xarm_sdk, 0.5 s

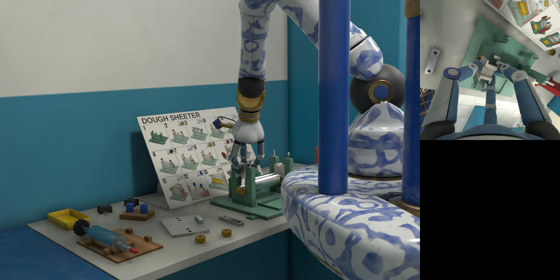R 462 179 128, 33 0 -94, 47 -87 17, 22, tips 0 -26 150, 12 9 150, -12 10 150. Base. Camera -837 509 407, 97 -17 -15, -18 -98 -3
arm.set_servo_cartesian([462.3, 179.3, 127.5, 170.1, -16.8, 31.5])
arm.set_gripper_position(131)
arm.move_thumb(0.0, -25.5, 149.7)
arm.move_index(12.5, 9.5, 149.9)
arm.move_middle(-12.3, 9.6, 149.9)
base.move(0.0, 0.0, 0.0)

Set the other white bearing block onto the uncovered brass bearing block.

arm.set_servo_cartesian([461.4, 179.5, 99.5, 170.2, -16.9, 31.5])
arm.set_gripper_position(41)
arm.move_thumb(0.0, -14.8, 146.6)
arm.move_index(8.7, 1.8, 147.4)
arm.move_middle(-8.5, 1.8, 147.4)
base.move(0.1, -0.1, 0.0)
